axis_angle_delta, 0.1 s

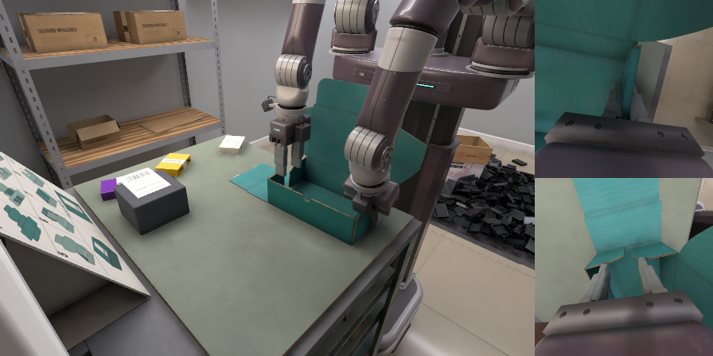R 424 -105 95, 1 1 -100, -100 -4 -2, 50. L 383 108 33, -43 -2 -90, -5 100 0, 13. Base. Camera 925 315 449, -61 -60 -51, -70 71 1

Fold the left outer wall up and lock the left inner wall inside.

right position: 0.6 -3.1 1.1; rotation: 0.94 0.28 0.19 5.1
left position: 0.0 0.0 0.0; rotation: -0.81 0.58 0.00 0.8; gripper: 0.4
base: 0.0 0.0 0.0
